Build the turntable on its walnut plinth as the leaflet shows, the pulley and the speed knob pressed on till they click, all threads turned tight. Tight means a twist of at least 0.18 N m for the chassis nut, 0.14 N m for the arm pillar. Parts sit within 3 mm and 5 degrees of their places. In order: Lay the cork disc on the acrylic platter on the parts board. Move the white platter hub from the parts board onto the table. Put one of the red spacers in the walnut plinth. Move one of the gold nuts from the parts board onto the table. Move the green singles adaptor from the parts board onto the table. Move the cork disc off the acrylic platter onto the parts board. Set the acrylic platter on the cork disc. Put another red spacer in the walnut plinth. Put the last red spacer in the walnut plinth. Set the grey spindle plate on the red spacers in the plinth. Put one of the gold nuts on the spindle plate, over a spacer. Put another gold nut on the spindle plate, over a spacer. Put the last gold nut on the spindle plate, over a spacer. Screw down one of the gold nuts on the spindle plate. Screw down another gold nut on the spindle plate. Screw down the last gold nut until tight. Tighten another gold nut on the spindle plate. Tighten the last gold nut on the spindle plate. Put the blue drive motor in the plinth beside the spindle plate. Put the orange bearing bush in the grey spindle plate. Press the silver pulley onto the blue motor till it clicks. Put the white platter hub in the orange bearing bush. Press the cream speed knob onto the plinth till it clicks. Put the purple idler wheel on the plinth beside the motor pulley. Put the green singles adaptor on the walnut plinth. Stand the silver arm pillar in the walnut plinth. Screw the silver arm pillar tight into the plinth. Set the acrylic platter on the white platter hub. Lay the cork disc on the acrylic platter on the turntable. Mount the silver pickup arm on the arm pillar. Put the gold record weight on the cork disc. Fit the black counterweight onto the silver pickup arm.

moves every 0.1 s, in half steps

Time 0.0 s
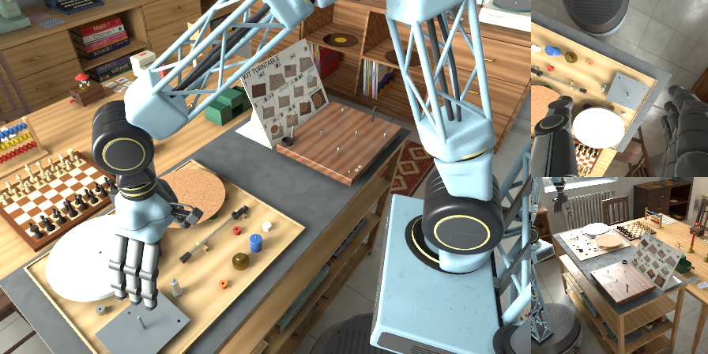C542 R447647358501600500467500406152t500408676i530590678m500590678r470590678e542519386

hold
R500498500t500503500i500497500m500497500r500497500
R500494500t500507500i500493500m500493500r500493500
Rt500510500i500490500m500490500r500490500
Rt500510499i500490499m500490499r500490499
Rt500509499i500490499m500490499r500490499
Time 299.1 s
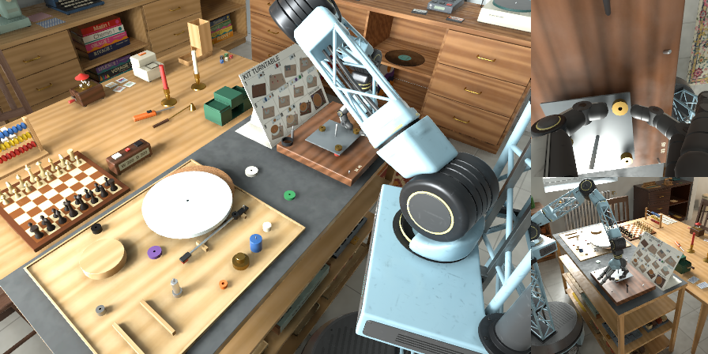C542 R582703537503600496571495430033t500470658i530624657m500527660r470623659e519570466

R501498502500450500500
R498500501500482500500r500503497
hold
hold
Rt500502500m500498500r500502498
Rt500505500m500495500
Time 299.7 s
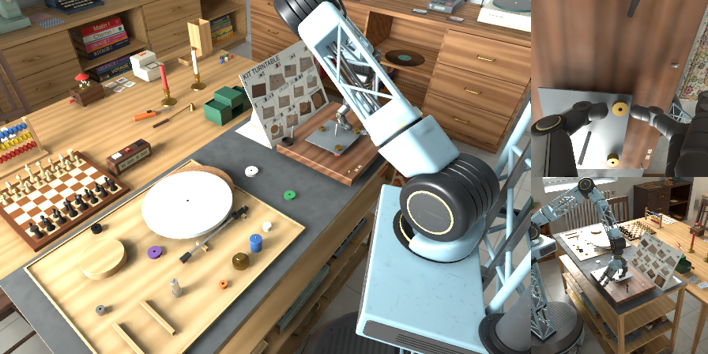C542 R582703537504600496581495441033t500471658i530624657m500527660r470622659e521567465

Rm500495500
Rt500504500m500495500r500503497
Rt500503500m500495500
Rt500503500m500500499
Rt500503500
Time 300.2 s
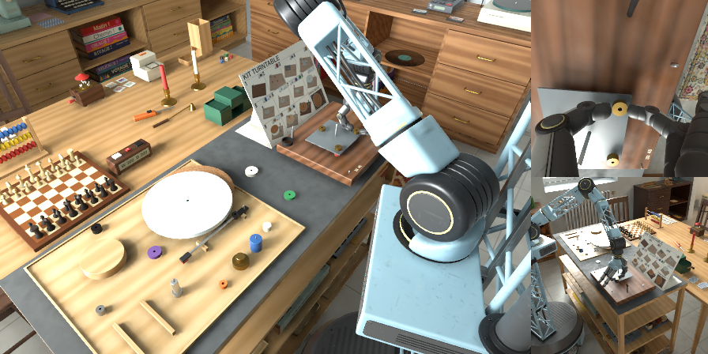C542 R583703537504600496581495441022t500476658i530624657m500522660r470621660e521567465

Rt500504500
Rt500504500
Rt500499499
Rt500503497i500497502m500491496r500502498
Rt500508495i500493506m500483492r500499501
Rt500513493i500492506m500478489r500495504
Rt500512494i500492506m500481491r500493505
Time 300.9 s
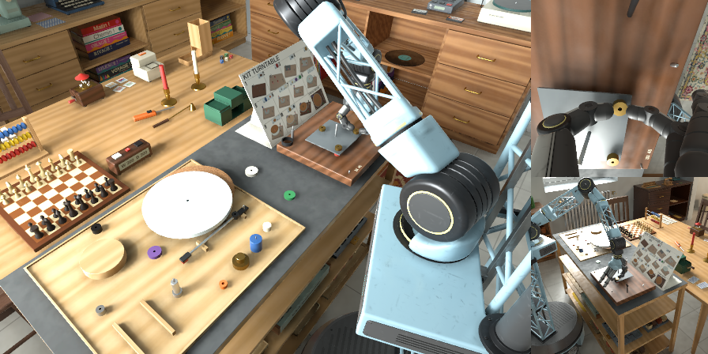C542 R583703537504600496581495441018t500479657i530617663m500520659r470617664e521567465

Rt500513493i500492506m500480490r500492506
Ri500492505r500492505
Ri500492505m500479489r500492505
R500500500500506500500i500492505r500493504
R499500498500536500500i500492505r500493504
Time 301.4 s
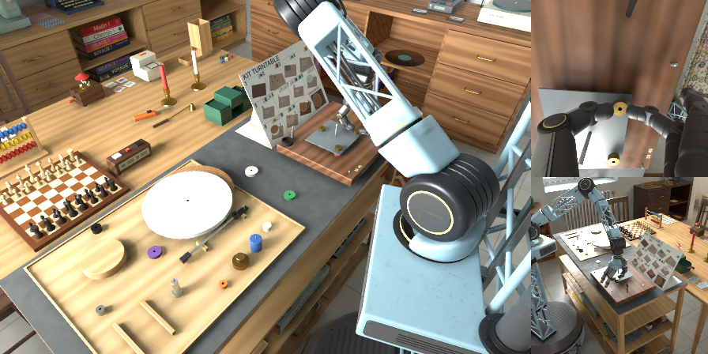C542 R582703537504600496578495438018t500479658i530605671m500520659r470605671e521567465

R499500498500570500500i500492505r500493504e473532501
R499502498502588499500i500492504r500494503
R501504502500592497500
R503502500500592500500t500513492i500496502r500497501
R504502499500586500500i500497501r500497501
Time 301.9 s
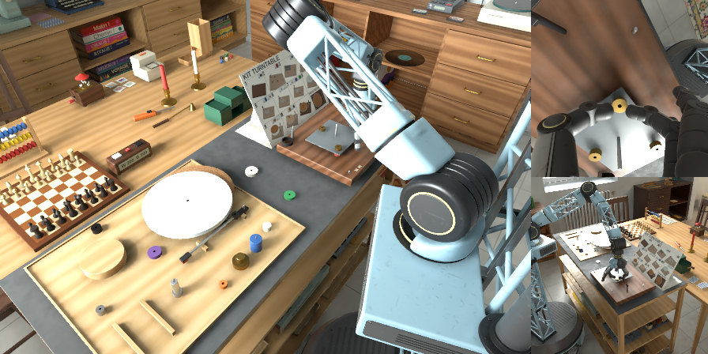C542 R581702537500600495511495401017t500479658i530596676m500520659r470597675e515575466

R504504499500554500500
R506504498500522500500
hold
hold
Rt500511494m500485492r500499500
Rt500504498m500494498
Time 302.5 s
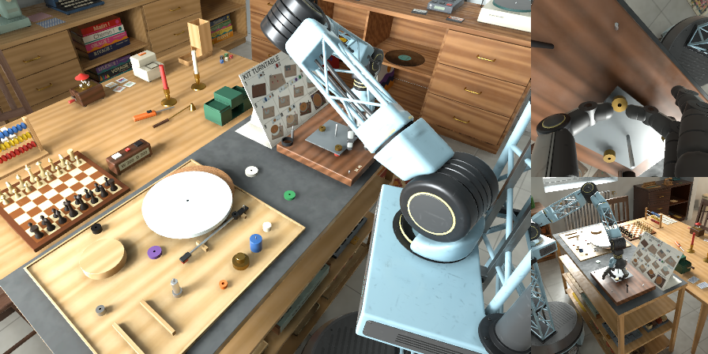C542 R581702537500600495495495400018t500478658i530594676m500520659r470595676e514577466

Rt500499500m500500501r500501500
Rm500501500r500501500
Rt500499500m500502500
Rt500499500m500502500
Rt500497500m500504500
Rt500493500i500510495m500506500r500509495
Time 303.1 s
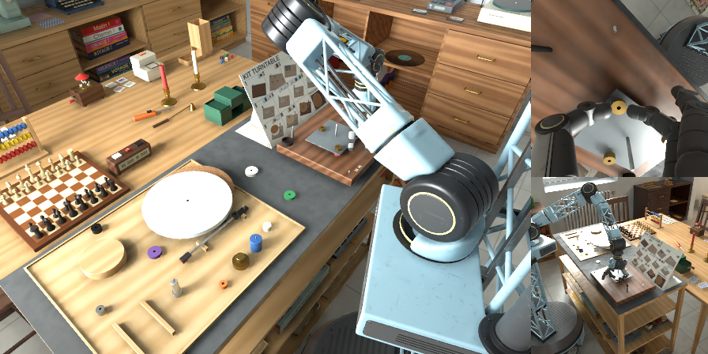C542 R582703537500600495494495400022t500476658i530594676m500522660r470596676e514577466

Rt500492501i500517491r500517490
Rt500495500i500517491r500520488
Rt500499500i500516490r500518488
Ri500514490r500512491
R500494500500496500500i500511491r500508494
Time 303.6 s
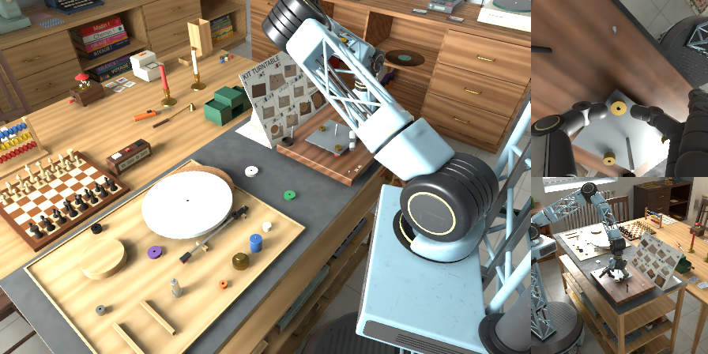C542 R582703537500600495494495400033t500470658i530618663m500527660r470620661e514577466

R496464501500482500500e496482485
R488436501500464500500
R481442502500446500500i500505496r500501499
R478470505499432498500i500505496
R477490506499426498500
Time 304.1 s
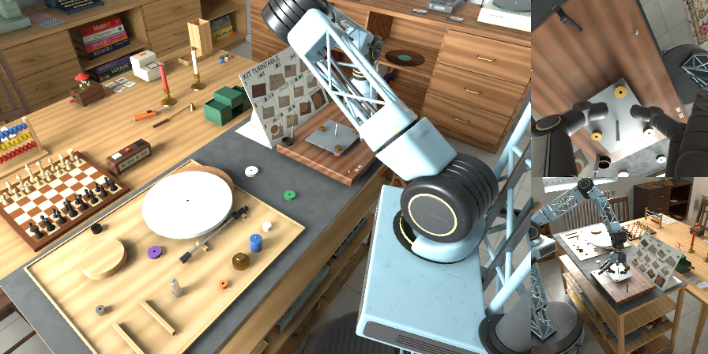C542 R579692538502600495532495405033t500470658i530624658m500527660r470624657e514568461

R475496504500426500500e506474488
R478496502500426500500e507476489
R480498503500426500500e510474490
R477500503500428500500
R477498503500428500500
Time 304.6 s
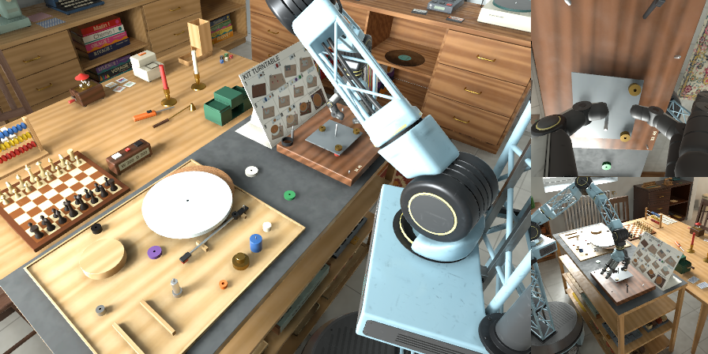C542 R573692539505600497585495448033t500470658i530624658m500527660r470624657e517561458

R477498503500426500500
R478500505500426500500
R478500505500428500500
R477498503500428500500
R477498503500426500500e523476494
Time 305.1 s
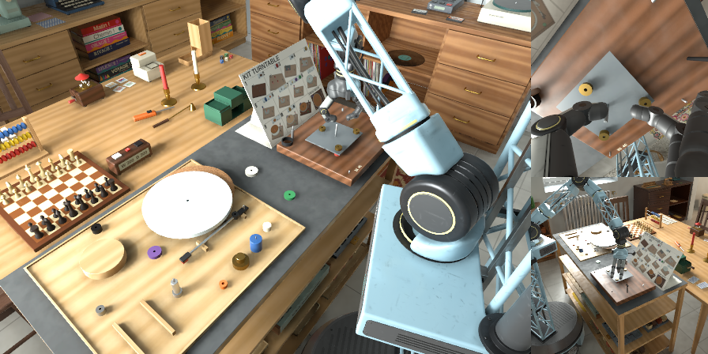C542 R567692540506600501599494514033t500470658i530624658m500527660r470624657e523553456

R480500503500426500500e525478496
R478500505500426500500e529476498
R478498505500428500500e533476500
R480498503498428501500e533476500
R477500503498426501500
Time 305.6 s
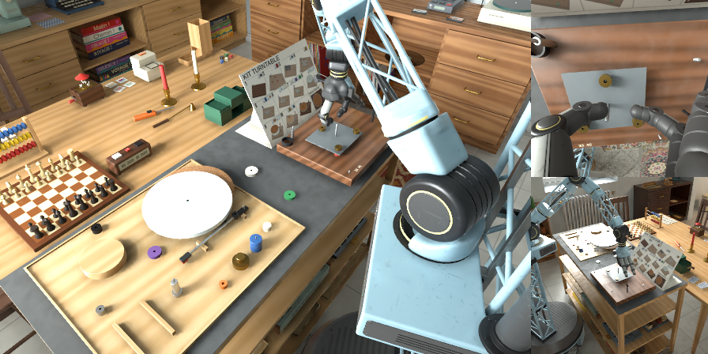C542 R561692541504600504567495574033t500470658i530624658m500527660r470624657e530547455

R478498505501426502500
R480500503501428502500
R480500503500428500500
R478502505500426500500
R478504505500426500500
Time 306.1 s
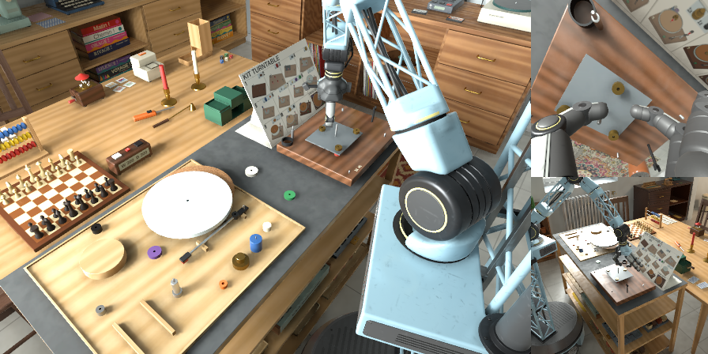C542 R556692542501600505511495599033t500470658i530624658m500527660r470624657e540542457

R480506503500430500500
R484514502498448501500
R488522501498466501500
R493528501500474500500
R493526501501478502500
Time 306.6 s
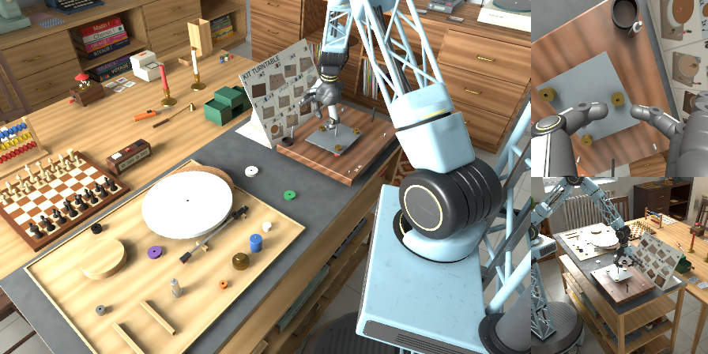C542 R552696543499600504462495592033t500470658i530624658m500527660r470624657e546543460

R494516499501486502500
hold
hold
hold
R503518498499500498500
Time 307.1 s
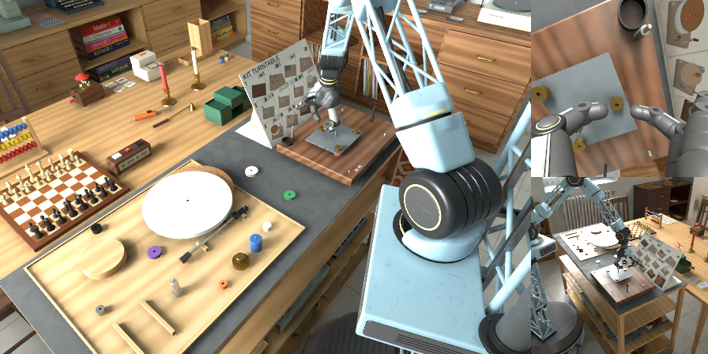C542 R551699543498600505454495589033t500470658i530624658m500527660r470624657e547544462

R503534495
R499530496
hold
R502498499
hold
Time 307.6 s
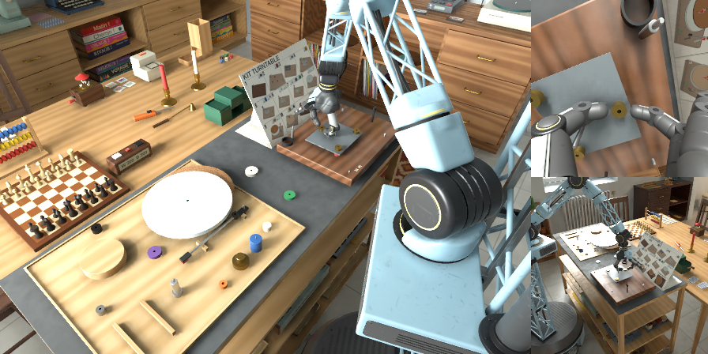C542 R551703542498600504454495589033t500470658i530624658m500527660r470624657e547547464

Rt500502500i500501499m500499500
Rt500505500m500496500
hold
Rt500504500m500496500
Rt500503500m500496500
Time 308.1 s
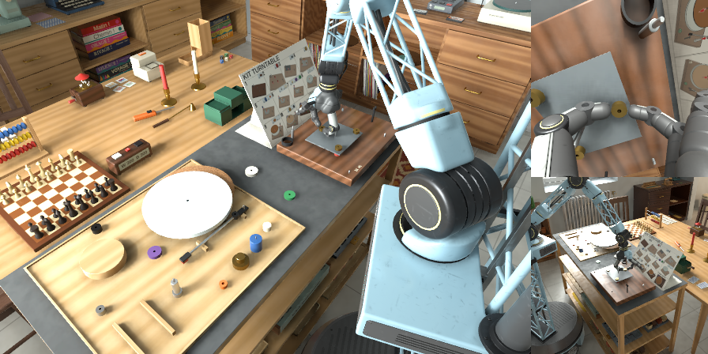C542 R551704542498600504454495589025t500475658i530623659m500523660r470624657e547547464

Rt500503500m500496500
Rt500503500m500496501
Rt500501499m500496499
Rt500506496i500498501m500488494r500494505
Rt500511493i500495504m500481488r500493506
Rt500512493i500492506m500480488r500492506
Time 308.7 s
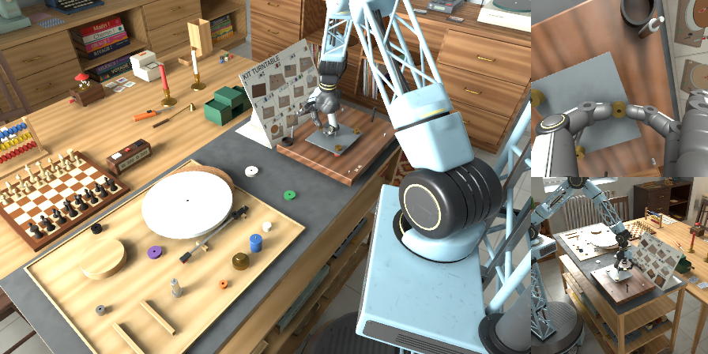C542 R551704542498600504454495589018t500477657i530616664m500519659r470619662e547547464

Rt500513494i500494505m500479489r500492506
Ri500496503r500492506
Ri500498501r500492505
Rt500513493m500478488r500492505
R500500500500506500500i500498501r500492505e490502497
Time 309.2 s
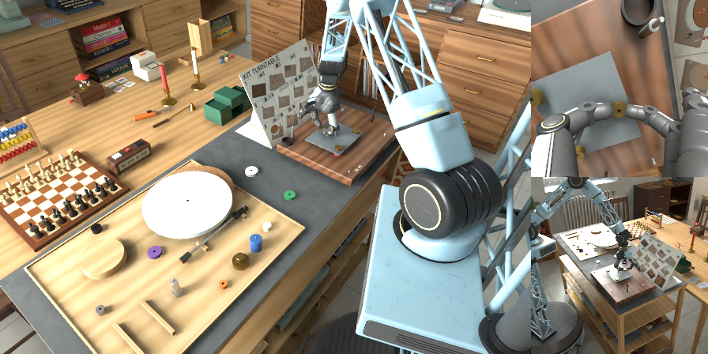C542 R551703542498600504454495589018t500478657i530608670m500519660r470607670e547547464

R500500500500530500500i500495503r500492505e472506494
R500500500500556500500i500494503r500492505
R500500500500568500500
R502500499500570500500i500496502
R502500499502572499500i500495502r500499500
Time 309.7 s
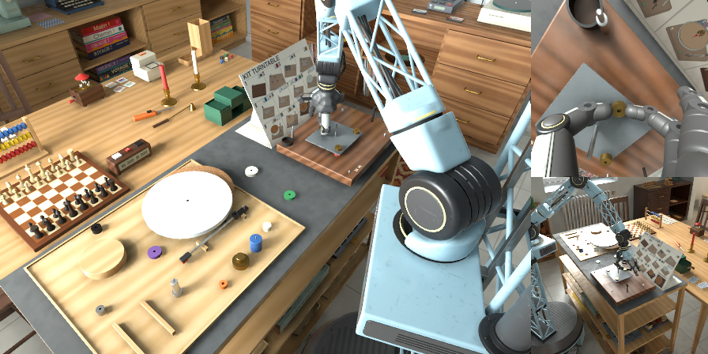C542 R551703542500600505499495600018t500478657i530602673m500519660r470598675e538549462

R502500499502572499500
R500500497500570500500i500495502m500478487r500499500
R502502499500566500500i500496502r500498501
R503502498500542500500
R500504497
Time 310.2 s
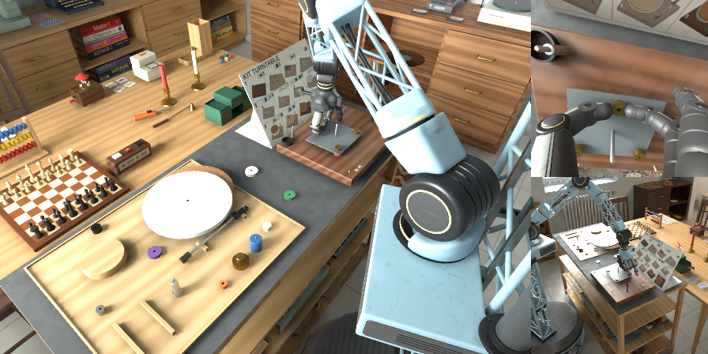C542 R551703543503600504554495584017t500478658i530595676m500519659r470596676e527553459

R500504497500502500500
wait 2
Rt500510495m500484492r500499500
Rt500503499m500494498
Rt500499500m500500501r500501500
Rm500501500r500501500
Rt500499500
Rt500498500m500501500
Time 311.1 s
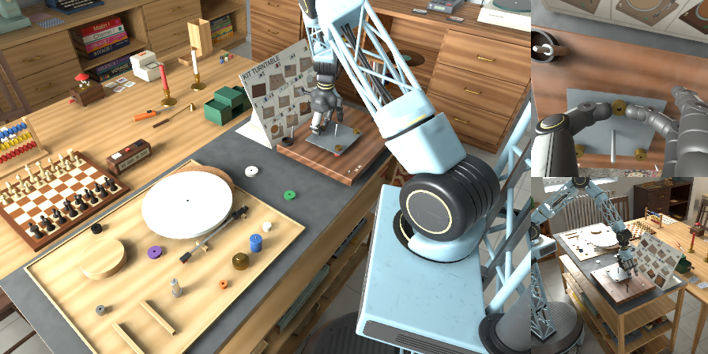C542 R552703542503600504555495583020t500477657i530594677m500520659r470596676e527553459

Rt500496500m500503500
Rt500492501i500510495m500507501r500509495
Rt500494501i500517491m500508501r500516491
Rt500497500i500517490r500520487
Ri500516489m500502500r500516489
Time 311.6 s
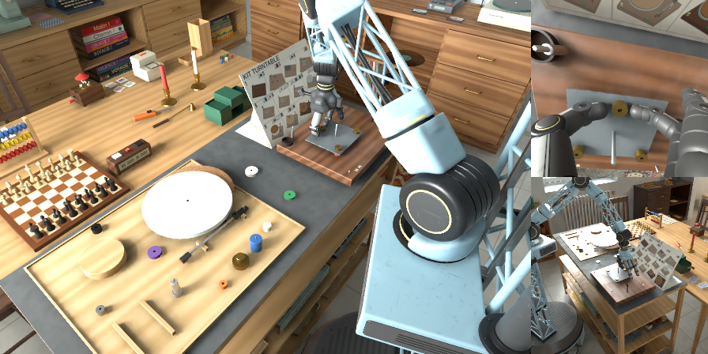C542 R551703542503600504554495584034t500470658i530609669m500528660r470610668e527554459

Ri500514489r500513490
R500500500500494500500i500511491m500499500r500509493
R500500500500470500500
R500500500500446500500i500504497r500502498
R500500500500432500500
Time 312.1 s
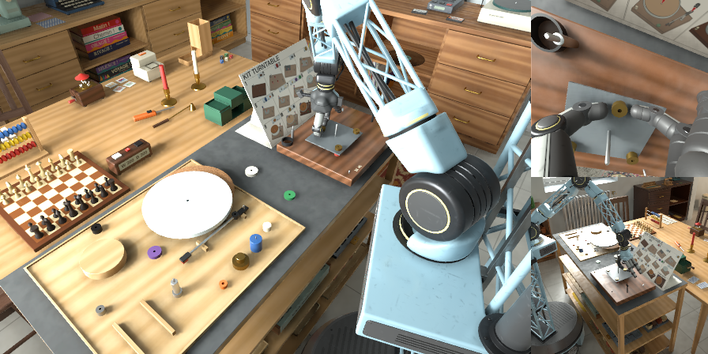C542 R551704542502600505536495593033t500470657i530624657m500527660r470624657e531552460

R500500500500430500500r500501499e539484508
R500498500500430500500r500503497
R499500498498430501500r500504496
R500498500500430500500
R500500500500436500500
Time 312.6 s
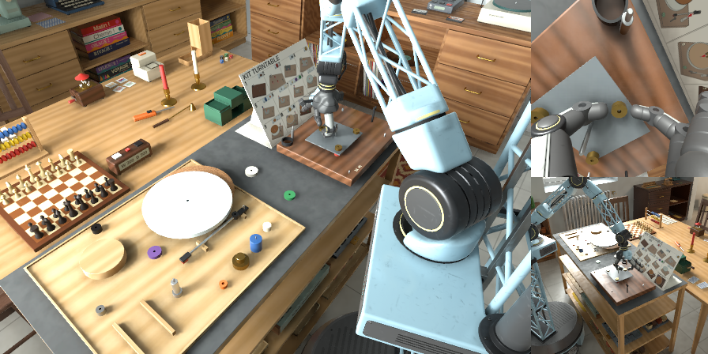C542 R551703542499600505471495595033t500470658i530625657m500527660r470622659e542548463

R499500498500460500500r500504496
hold
hold
hold
Rt500503500m500497500r500503497
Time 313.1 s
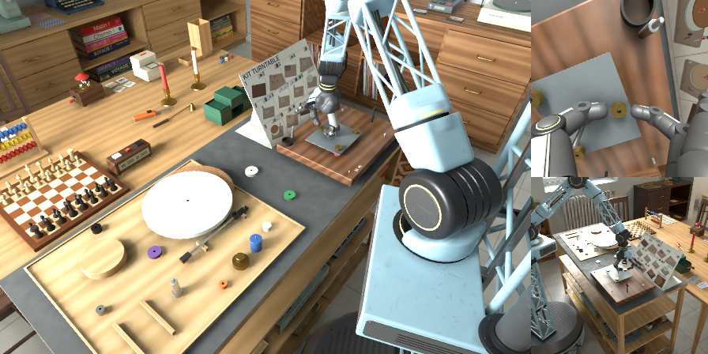C542 R551704542498600505454495589033t500470658i530625657m500527660r470622659e546547464

Rt500505500m500495500
hold
Rt500504500m500495500
Rm500495500
Rt500499500m500495500
Rt500501499i500499501m500496498r500503497
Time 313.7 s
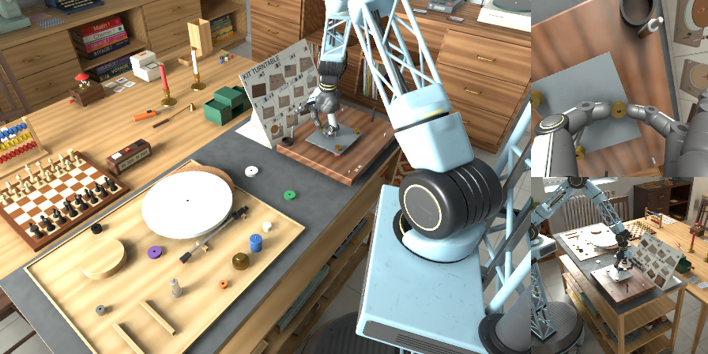C542 R551703542498600505455495589022t500475658i530625657m500521661r470621660e546547464

Rt500506496i500495504m500488493r500499500
Rt500512494i500493506m500481489r500496503
Rt500512494i500493506m500480489r500494505
Rt500513494i500492506m500479489r500495504
Rt500513494i500492506r500496503
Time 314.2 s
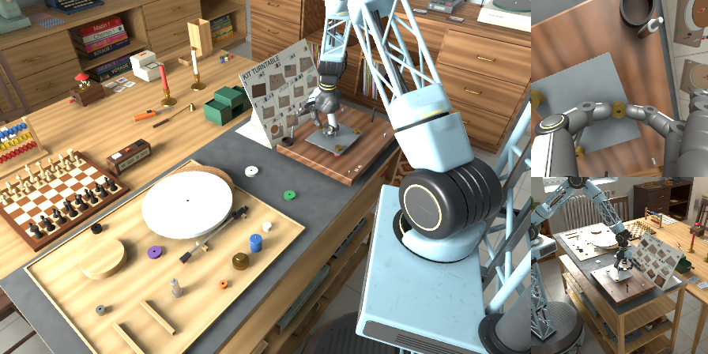C542 R551704542498600505455495589019t500477657i530617664m500519659r470612667e546547464

Ri500492506
Ri500492505r500497502
Ri500492505
R502500499500514500500
R502500499500542500500i500494503m500478488r500499501
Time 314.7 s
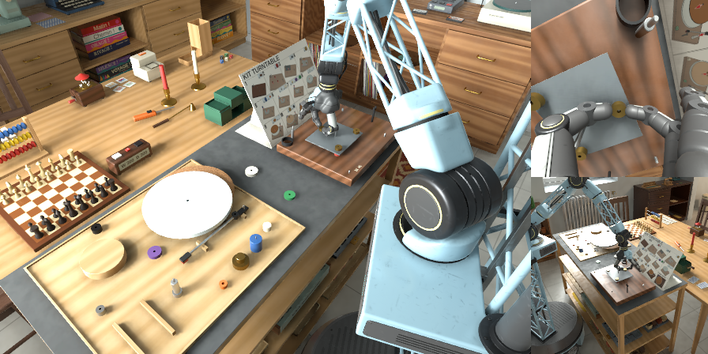C542 R551703542499600505461495592018t500477657i530604672m500519659r470608670e545547463

R502500499500564500500
R502502499500572500500t500513493i500495502
R502502499500572500500i500495502
R502504499500572500500i500495502r500501499
R503504498500572500500
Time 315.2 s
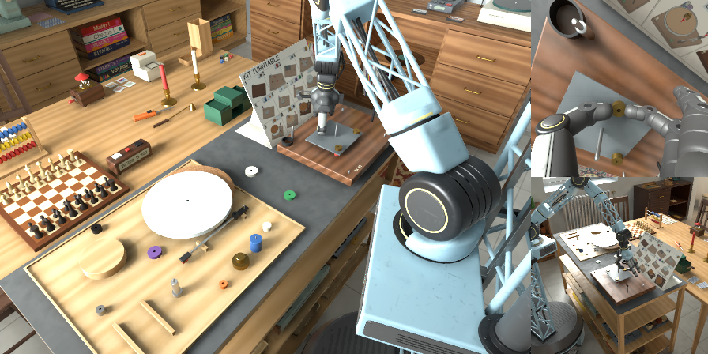C542 R551703543502600505524495597017t500478657i530596675m500518659r470605672e534550461

R503504498500572500500
R502504496500558500500e458522492
R505506496500530500500
hold
hold
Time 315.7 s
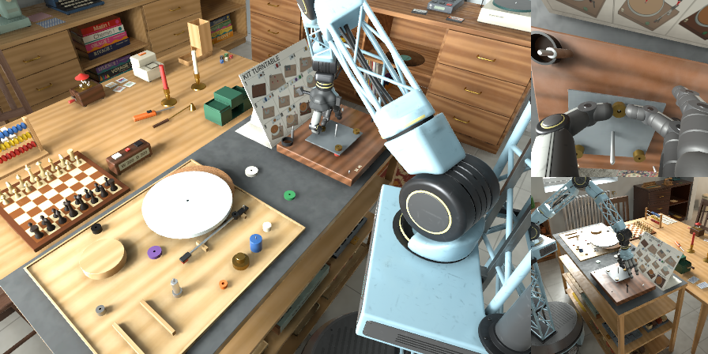C542 R550703543503600504553495585018t500478657i530595676m500519660r470603673e527554459

Rt500506497m500488494r500503498
Rt500501500m500499500r500501500
Rt500499500m500501500
hold
R503504498500502500500t500498500m500501500r500500501
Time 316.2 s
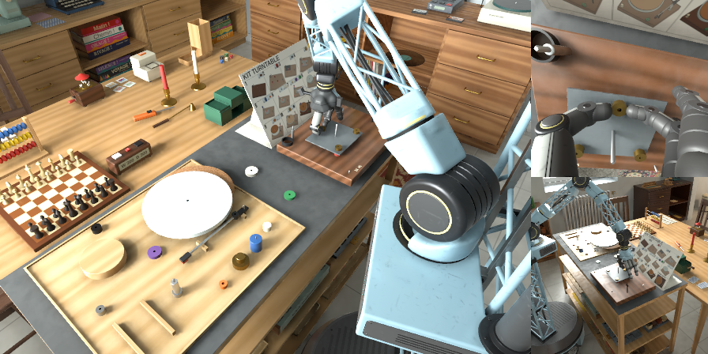C542 R551703542503600504554495584021t500477657i530595676m500521660r470603673e527554459

Rt500498500i500502499m500501500r500500501
Rt500494501i500505497m500505500r500503498
Rt500492502i500515492m500507500r500508494
Rt500494501i500517490m500507500r500515489
Rt500498501i500520487m500503500r500512492
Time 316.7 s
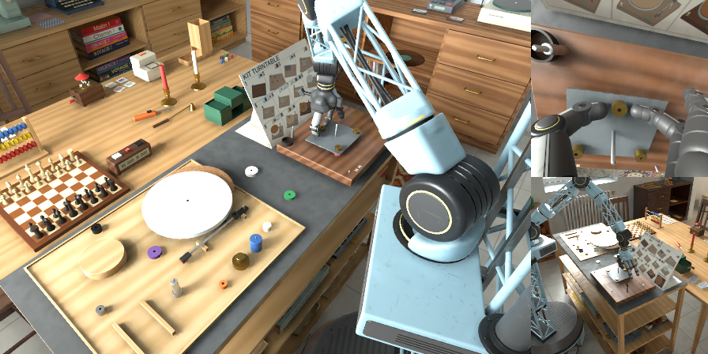C542 R552703542503600504554495584034t500470658i530608669m500527660r470610669e527554459

Ri500515489m500500499r500514489
Rt500501500m500499500
Ri500505496m500499500r500506494
Ri500503498r500503497
hold
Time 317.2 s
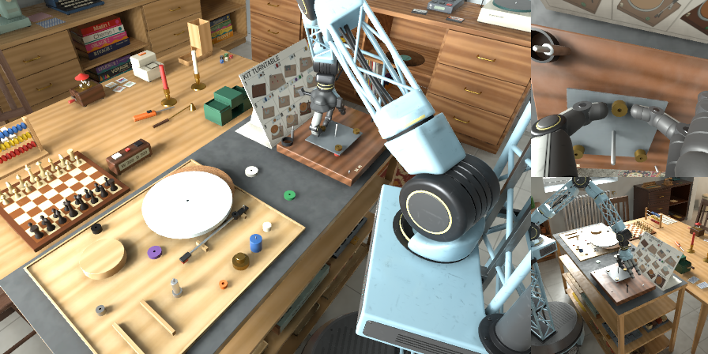C542 R551703542503600504554495584034t500470658i530625657m500527660r470624657e527554459

hold
R528480483500518500500
R556462464500538500500
R569464446500550500500
R563482438500558500500
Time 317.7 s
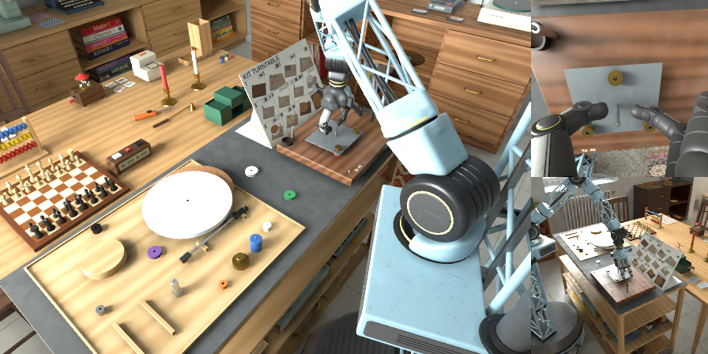C542 R562697534504600503576495565033t500471658i530625657m500527660r470624657e528549455

R537494425500560500500
R511496417500558500500
R494500428499546498500
R488506449497532500500
R485510458497526500500
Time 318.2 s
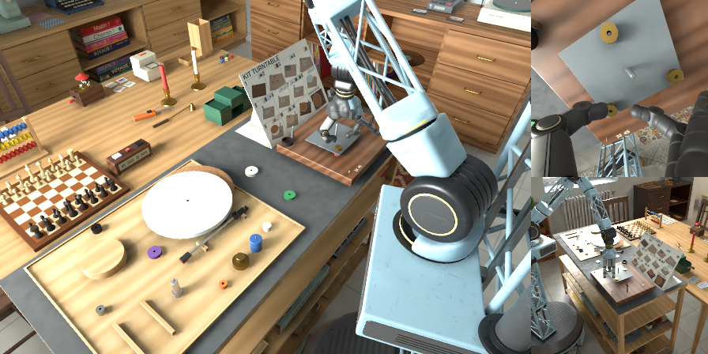C542 R564697517504600501596495528033t500471658i530625657m500527660r470624657e524544447

R488510459499524498500e471504479
R492506473499514498500e479504486
Re492502496
hold
hold
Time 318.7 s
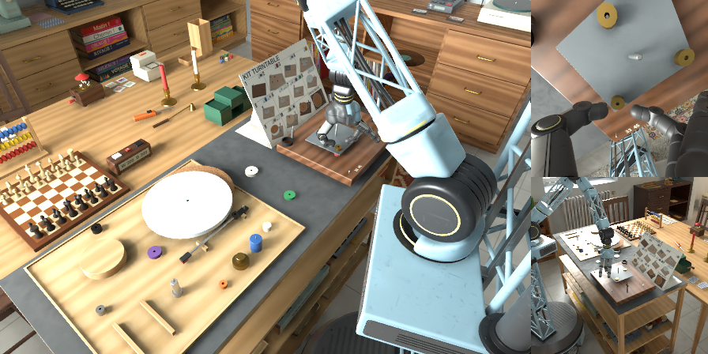C542 R563699512505600500598495519033t500471658i530625657m500527660r470624657e520544444

hold
hold
R497518500
R494534499
R497528500
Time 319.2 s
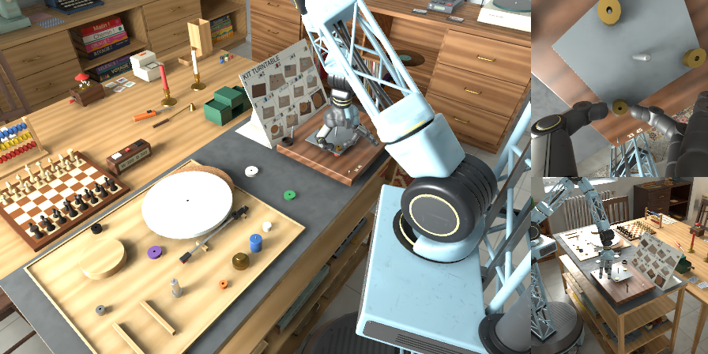C542 R562702512505600500598495519033t500471658i530625657m500527660r470624657e520546446

R500510500502500499500
hold
hold
hold
hold
R500498500t500503500m500496500
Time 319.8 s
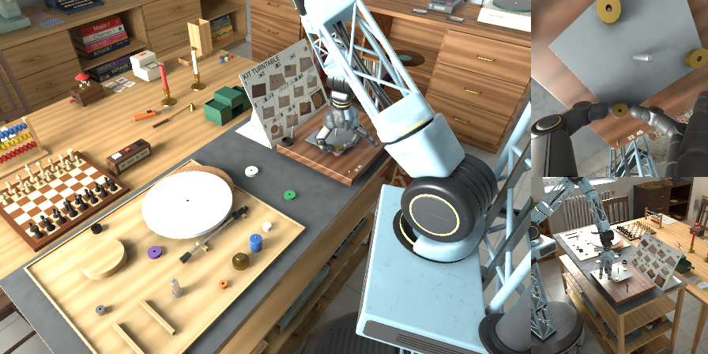C542 R562703512506600501598494519033t500471658i530625657m500527660r470624657e519547446

Rt500505500m500495500
Rm500495500
Rt500504500m500495500
Rt500503500m500495500
Rt500503500m500500499
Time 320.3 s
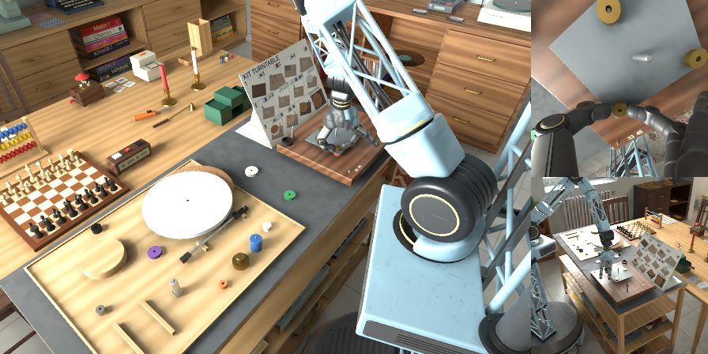C542 R562703512506600501598494519023t500475658i530624657m500522660r470624657e519547446

Rt500503500m500501500
Rt500504500
Rt500501499m500494498r500499501
Rt500506496i500496503m500485493r500496504
Rt500510493i500493506m500478488r500493506
Rt500512493i500492506m500478488r500492506
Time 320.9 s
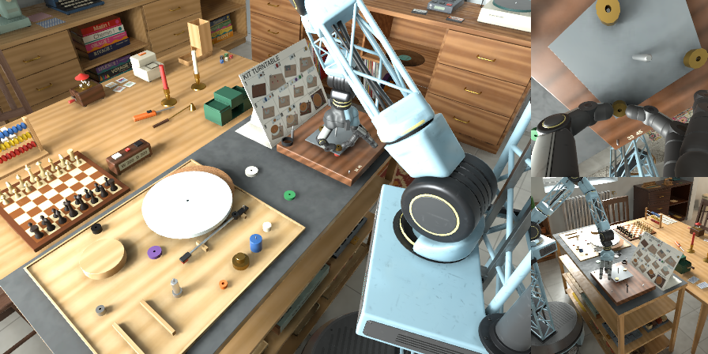C542 R562703512506600501598494519018t500478657i530620661m500520659r470619661e519547446

Rt500513493i500492506m500478488r500492506
Ri500492506r500492506
Ri500492505r500492505
Ri500492505r500492505
Ri500492505r500492505
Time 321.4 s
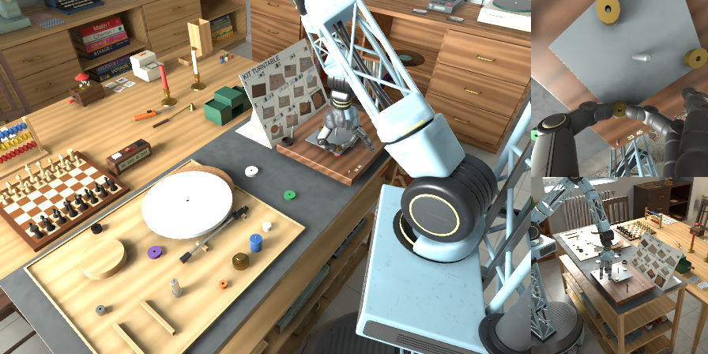C542 R562703512506600501598494519017t500479658i530607670m500520659r470607670e519547446

R499500498500518500500i500492505r500492505
R499500498500552500500i500492505r500492505
R499500498500576500500i500494503r500492504
R499502498500584500500
R499502498500586500500e452542494
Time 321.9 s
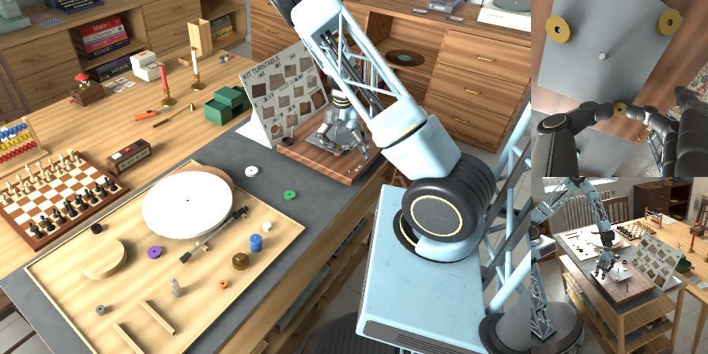C542 R562703512505600498593495465017t500479658i530598675m500519659r470596676e513552446

R499502498502586499500i500498501r500498501
R499502498502586499500
R499502498500586500500
R499504498500588500500
R500506500500588500500
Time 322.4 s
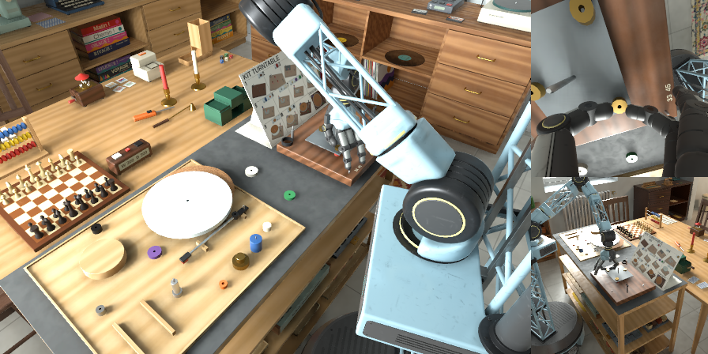C542 R561703512502600495548495413018t500478658i530596676m500519660r470595676e503561444

R503504500500568500500e477532503
R507504502499534498500
hold
hold
Rt500510494i500499500m500484492
Rt500503498m500494498
